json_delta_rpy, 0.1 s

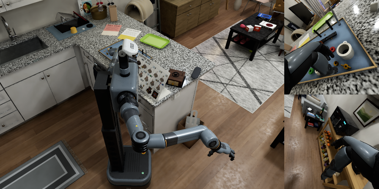R 627 -446 319, 0 0 -100, 100 7 0, 96, tips 16 -13 122, 29 106 123, 6 107 124, -18 107 121. L -84 770 51, 0 -1 -100, -52 -85 1, 36, tips 17 -21 124, 26 -73 124, 6 -73 124, -13 -40 67. Base. Camera 224 -1112 1494, -4 70 -71, 100 3 -2

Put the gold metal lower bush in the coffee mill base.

{"left": {"position": {"x": 0.5, "y": 0.9, "z": -5.9}}}
